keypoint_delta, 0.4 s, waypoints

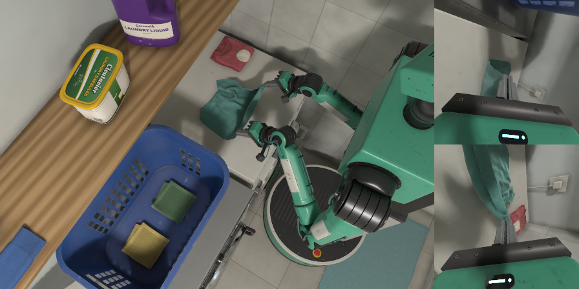R 197 1263 765, -66 63 40, -55 -77 32, 3. L 70 1260 543, -70 62 35, -53 -78 32, 2. Base. Camera 1403, -2 93 36, 100 2 0

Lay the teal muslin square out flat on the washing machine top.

R565573461507508495510516493 L564574462511516494508507496 B500500500
